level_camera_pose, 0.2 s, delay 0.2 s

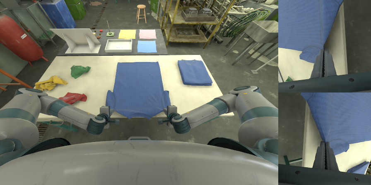R 199 674 260, -1 81 59, -1 -59 81, 2. L -208 675 256, -1 81 59, 1 59 -81, 2. Base. Head 0 58. Camera 1558, 0 85 53, 100 0 0
R550669315499581559499441581002 L448669314499581559501559419002 B500500500 E500500

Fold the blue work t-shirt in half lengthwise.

R550669314499581558499442581000 L448669313499581558501558419000
